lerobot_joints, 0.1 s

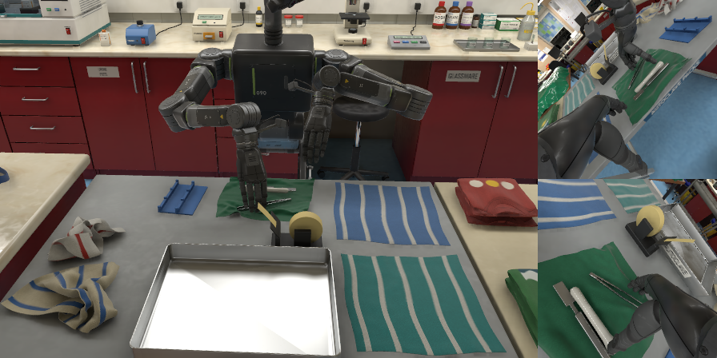R joints 88 14 -67 73 60 -87 33, 610 -21 833, -24 -9 -97, 91 34 -26, 96, tips 15 -12 123, 21 106 124, 4 107 125, -13 107 121, -28 105 102. L joints 86 50 -64 135 59 -92 64, 432 139 882, 0 1 -100, -97 25 0, 96, tips 15 12 123, 21 -106 124, 4 -106 125, -13 -107 121, -28 -104 102. Torso joints 169. Base. Camera 1700 85 1520, -86 -5 -51, -6 100 0
{"right_j1.pos": 88.4, "right_j2.pos": 13.5, "right_j3.pos": -67.1, "right_j4.pos": 73.0, "right_j5.pos": 60.0, "right_j6.pos": -86.6, "right_j7.pos": 33.1, "right_grip.pos": 100, "right_thumb_x.pos": 15.2, "right_thumb_y.pos": -12.3, "right_thumb_z.pos": 123.0, "right_index_x.pos": 21.3, "right_index_y.pos": 105.6, "right_index_z.pos": 123.8, "right_middle_x.pos": 3.7, "right_middle_y.pos": 106.9, "right_middle_z.pos": 124.9, "right_ring_x.pos": -12.8, "right_ring_y.pos": 106.8, "right_ring_z.pos": 121.1, "right_little_x.pos": -28.3, "right_little_y.pos": 104.9, "right_little_z.pos": 101.8, "left_j1.pos": 86.1, "left_j2.pos": 50.0, "left_j3.pos": -64.3, "left_j4.pos": 135.5, "left_j5.pos": 59.3, "left_j6.pos": -92.1, "left_j7.pos": 63.8, "left_grip.pos": 100, "left_thumb_x.pos": 15.2, "left_thumb_y.pos": 12.1, "left_thumb_z.pos": 123.0, "left_index_x.pos": 21.0, "left_index_y.pos": -105.6, "left_index_z.pos": 124.2, "left_middle_x.pos": 4.3, "left_middle_y.pos": -106.4, "left_middle_z.pos": 125.4, "left_ring_x.pos": -12.8, "left_ring_y.pos": -107.0, "left_ring_z.pos": 121.3, "left_little_x.pos": -28.3, "left_little_y.pos": -104.4, "left_little_z.pos": 102.2, "t1.pos": 169.0, "forward.pos": 0.0, "left.pos": 0.0, "turn_left.pos": 0.0}

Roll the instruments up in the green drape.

{"right_j1.pos": 88.1, "right_j2.pos": 13.8, "right_j3.pos": -67.2, "right_j4.pos": 74.5, "right_j5.pos": 59.5, "right_j6.pos": -87.4, "right_j7.pos": 35.1, "right_grip.pos": 100, "right_thumb_x.pos": 15.0, "right_thumb_y.pos": -12.2, "right_thumb_z.pos": 123.0, "right_index_x.pos": 21.2, "right_index_y.pos": 105.4, "right_index_z.pos": 123.9, "right_middle_x.pos": 3.9, "right_middle_y.pos": 107.6, "right_middle_z.pos": 125.0, "right_ring_x.pos": -12.8, "right_ring_y.pos": 106.6, "right_ring_z.pos": 121.1, "right_little_x.pos": -28.1, "right_little_y.pos": 105.2, "right_little_z.pos": 102.2, "left_j1.pos": 86.1, "left_j2.pos": 49.9, "left_j3.pos": -64.3, "left_j4.pos": 135.5, "left_j5.pos": 59.3, "left_j6.pos": -92.1, "left_j7.pos": 63.8, "left_grip.pos": 100, "left_thumb_x.pos": 15.3, "left_thumb_y.pos": 12.4, "left_thumb_z.pos": 123.4, "left_index_x.pos": 20.9, "left_index_y.pos": -105.5, "left_index_z.pos": 124.6, "left_middle_x.pos": 4.2, "left_middle_y.pos": -106.9, "left_middle_z.pos": 125.3, "left_ring_x.pos": -12.7, "left_ring_y.pos": -106.8, "left_ring_z.pos": 121.4, "left_little_x.pos": -28.8, "left_little_y.pos": -104.5, "left_little_z.pos": 102.0, "t1.pos": 169.0, "forward.pos": 0.1, "left.pos": 0.0, "turn_left.pos": 0.0}
